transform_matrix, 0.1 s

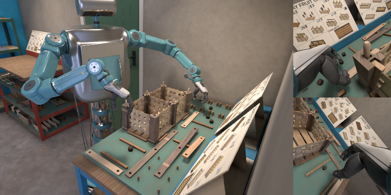R 478 -102 233, 0 0 -100, 82 58 0, 50, tips 15 14 125, 21 79 126, 4 79 126. L 472 472 99, 5 -36 -93, -99 -12 -1, 25, tips 16 -19 106, 16 -75 108, 6 -44 74. Base. Camera 1148 -483 655, -71 56 -43, 61 79 2
right matrix: -0.578 0.816 -0.005 0.478 0.816 0.578 0.002 -0.102 0.004 -0.003 -1.000 0.233; gripper: 0.050; thumb: 0.015 0.014 0.125; index: 0.021 0.079 0.126; middle: 0.004 0.079 0.126
left matrix: 0.105 -0.993 0.048 0.472 -0.926 -0.115 -0.360 0.472 0.363 -0.007 -0.932 0.099; gripper: 0.025; thumb: 0.016 -0.019 0.106; index: 0.016 -0.075 0.108; middle: 0.006 -0.044 0.074
base: 0.000 0.000 0.000

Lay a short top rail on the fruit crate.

right matrix: -0.578 0.816 -0.005 0.478 0.816 0.578 0.002 -0.101 0.004 -0.003 -1.000 0.233; middle: 0.005 0.079 0.126
left matrix: 0.110 -0.993 0.052 0.471 -0.923 -0.121 -0.366 0.472 0.369 -0.008 -0.929 0.064; gripper: 0.026; thumb: 0.017 -0.019 0.106
